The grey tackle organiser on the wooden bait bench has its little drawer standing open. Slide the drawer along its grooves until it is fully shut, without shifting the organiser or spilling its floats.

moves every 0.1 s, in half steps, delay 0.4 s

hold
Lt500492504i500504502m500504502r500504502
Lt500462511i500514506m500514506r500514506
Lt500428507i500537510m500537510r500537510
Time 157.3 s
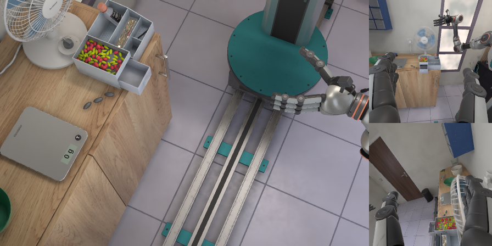C569 R413745479475507403411538526126t500425645i523574647m500574647r477574647e434821557 L548772384413507550550504586126t500576645i523426647m500426647r477426647e638823403

Lt500403490i500558508m500558508r500558508
Lt500411476i500547505m500547505r500547505
hold
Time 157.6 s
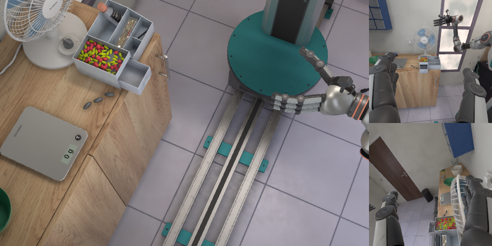C569 R413745479475507403411538526126t500425645i523574647m500574647r477574647e434821557 L548772384413507550550504586126t500575645i523426647m500426647r477426647e638823403

Lt500473485
Lt500490494i500509498m500515498r500509498
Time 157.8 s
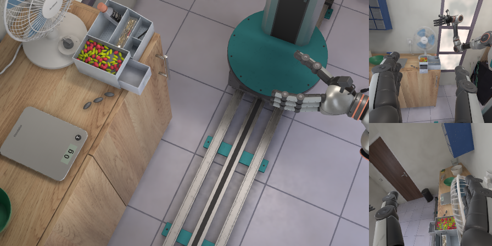C569 R413745479475507403411538526126t500425645i523574647m500574647r477574647e434821557 L548772384413507550550504587094t500550654i523438652m500438652r477438652e638823403

Lt500496496i500512490m500527489r500512490
Lt500508499i500509472m500524472r500509472
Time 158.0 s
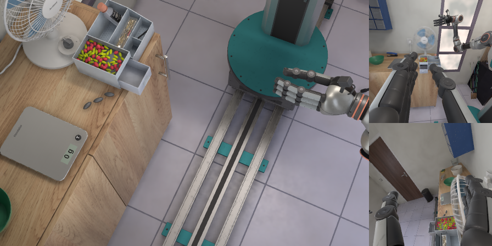C569 R413745479475507403411538526126t500425645i523574647m500574647r477574647e434821557 L548772384413507550550504587003t500493649i523473658m500473658r477473658e638823403

Lt500513499i500502458m500519457r500502458
Lt500518500i500494464m500514457r500494464
